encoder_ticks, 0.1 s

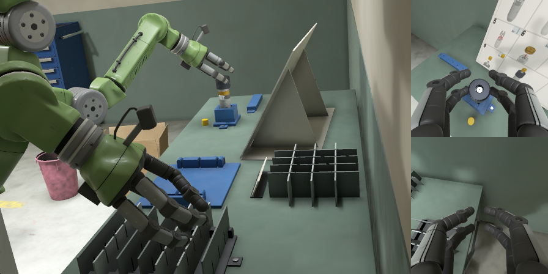R joints 23 -20 85 63 59 -107 96, 599 -303 167, 69 16 -71, 23 -97 0, 17, tips 18 -16 146, 18 17 146, -18 17 146, -18 -17 146. L joints 58 -18 74 71 49 -98 101, 438 619 153, 64 41 -65, 55 -83 2, 32, tips 18 24 147, 18 -24 147, -18 -26 147, -18 26 147. Torso joints 640. Base. Camera 798 -843 469, -27 91 -32, 96 25 -12
2310,1820,3013,2760,2720,825,3141,17,18,-16,146,18,17,146,-18,17,146,-18,-17,146,2711,1847,2891,2852,2608,937,3192,32,18,24,147,18,-24,147,-18,-26,147,-18,26,147,640,0,0,2048

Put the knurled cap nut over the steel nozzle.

2311,1821,3013,2760,2720,825,3141,17,18,-17,146,18,17,146,-18,17,146,-18,-17,146,2711,1844,2887,2855,2606,942,3189,32,18,24,147,18,-24,147,-18,10,131,-18,-11,131,640,0,0,2048
